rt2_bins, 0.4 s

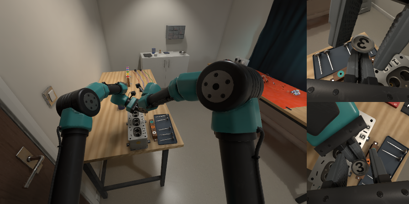R 687 63 257, 50 31 -81, 70 -69 17, 40. L 696 64 211, -27 -90 -33, -91 35 -23, 5. Camera 58 -1 737, 81 -1 -59, -1 -100 0

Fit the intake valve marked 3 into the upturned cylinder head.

0 128 128 128 128 128 128 254 128 128 128 128 128 128 255
